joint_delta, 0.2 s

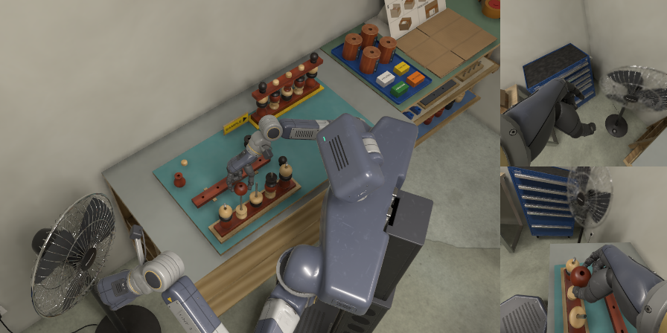R joints 78 53 -90 115 75 -66 7, 394 -141 231, -20 35 -92, 86 51 0, 27, tips 15 17 125, 15 74 125, 6 45 63, -10 42 56, -22 41 51. L joints 80 99 -59 100 78 -85 74, 497 383 495, 29 -29 -91, -70 -71 0, 37, tips 15 -11 124, 15 -83 126, 6 -43 74, -10 -40 66, -21 -39 59. Torso joints 687. Base. Camera 31 686 1650, 21 -53 -82, -93 -38 1

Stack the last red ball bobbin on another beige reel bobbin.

R511486483489495508482485t501513498i502487498m500500500r500500501l500500500 L500500500500500500500501t500500500i500500500m500500500r500500499l500500500 B500500500
